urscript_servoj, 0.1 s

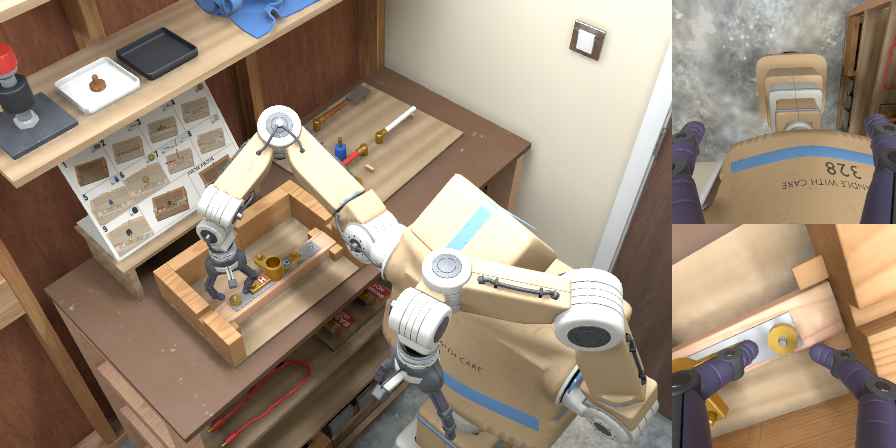R joints 12 118 -25 117 -67 18 140, 225 -549 98, 0 0 -100, 88 -48 0, 41, tips 0 -29 146, 0 28 146. L joints 169 -11 -124 76 -67 86 -100, 280 44 395, 0 0 -100, 0 -100 0, 126, tips 0 75 146, 0 -74 147. Torso joints 488. Base. Camera 739 390 1446, -46 -50 -74, -71 71 -4
servoj([0.2056, 2.0524, -0.4277, 2.0341, -1.1623, 0.3218, 2.4488]) # right
rq_move(172) # right
set_thumb([0.000, -0.029, 0.146]) # right
set_index([0.000, 0.028, 0.146]) # right
servoj([2.9583, -0.1935, -2.1602, 1.3243, -1.1633, 1.4988, -1.7409]) # left
rq_move(0) # left
set_thumb([0.000, 0.075, 0.146]) # left
set_index([0.000, -0.074, 0.147]) # left
set_torso([0.488])
set_base([0.000, 0.000, 0.0000])

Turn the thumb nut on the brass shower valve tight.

servoj([0.2200, 2.0348, -0.4510, 2.0324, -1.1601, 0.3037, 2.5193]) # right
set_thumb([0.000, -0.030, 0.146]) # right
set_index([0.000, 0.029, 0.146]) # right
set_base([0.000, 0.000, -0.0002])
